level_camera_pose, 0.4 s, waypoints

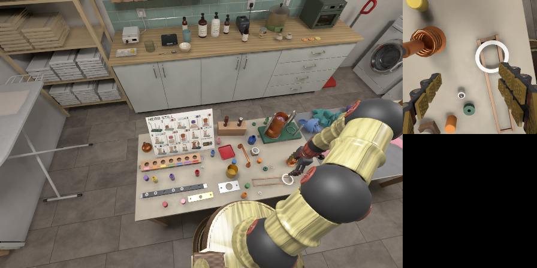R 550 985 389, -1 100 0, -12 0 -99, 87. Base. Camera 1895, 0 84 54, 100 0 0
R638746347499600500488500401087 B500500500

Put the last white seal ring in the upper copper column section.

R639759335500600500493500400087
